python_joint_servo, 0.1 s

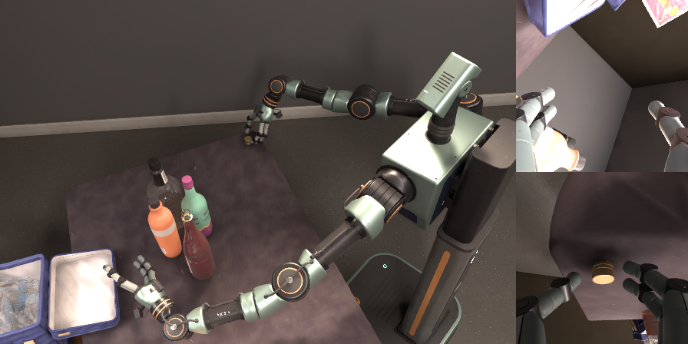R joints 76 -20 18 23 -73 -144, 716 110 29, 19 54 -82, -94 34 0, 50, tips 0 -34 145, 12 33 146, -12 33 146. L joints 13 71 31 -1 60 -67, 509 809 160, 98 -1 22, -15 67 73, 112, tips 0 66 146, 12 -64 147, -12 -64 147. Torso joints 589. Camera -261 962 1235, 50 -45 -74, -72 -69 -7
right.servo_j([1.330, -0.354, 0.311, 0.405, -1.271, -2.514])
right.gripper.move(0.050)
right.move_thumb(0.000, -0.034, 0.145)
right.move_index(0.012, 0.033, 0.146)
right.move_middle(-0.012, 0.033, 0.146)
left.servo_j([0.229, 1.236, 0.542, -0.014, 1.040, -1.169])
left.gripper.move(0.112)
left.move_thumb(0.000, 0.066, 0.146)
left.move_index(0.012, -0.064, 0.147)
left.move_middle(-0.012, -0.064, 0.147)
torso.move(0.589)

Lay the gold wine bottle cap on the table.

right.servo_j([1.291, -0.355, 0.449, 0.383, -1.366, -2.478])
left.servo_j([0.227, 1.237, 0.543, -0.012, 1.040, -1.170])
left.move_thumb(0.000, 0.065, 0.146)
